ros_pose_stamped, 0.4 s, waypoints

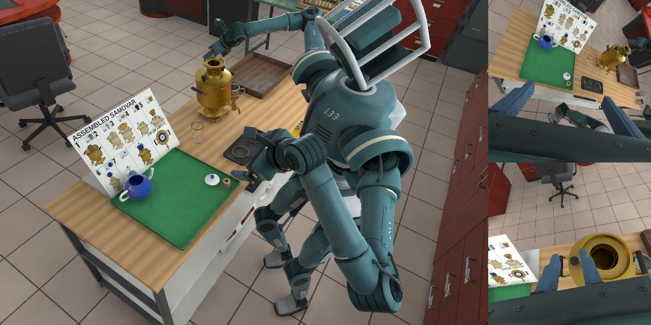R 383 -636 379, 55 -46 -70, -64 -77 0, 32. L 371 170 534, 28 -69 -66, -69 -63 36, 110. Base. Camera 527 679 1056, -19 -67 -72, -98 19 7
right_pose: {position: {x: 0.3825, y: -0.6361, z: 0.3793}, orientation: {x: 0.866, y: -0.316, z: 0.363, w: 0.132}}
right_gripper: {position: 0.0316}
left_pose: {position: {x: 0.3711, y: 0.1698, z: 0.5340}, orientation: {x: 0.859, y: -0.306, z: 0.273, w: 0.305}}
left_gripper: {position: 0.1100}
base: {forward: 0.0000, left: 0.0000, turn_left: 0.000}

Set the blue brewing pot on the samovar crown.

right_pose: {position: {x: 0.3845, y: -0.6344, z: 0.3795}, orientation: {x: 0.867, y: -0.316, z: 0.363, w: 0.133}}
left_pose: {position: {x: 0.3730, y: 0.1715, z: 0.5330}, orientation: {x: 0.859, y: -0.306, z: 0.272, w: 0.307}}
base: {forward: 0.0644, left: 0.0594, turn_left: 0.151}
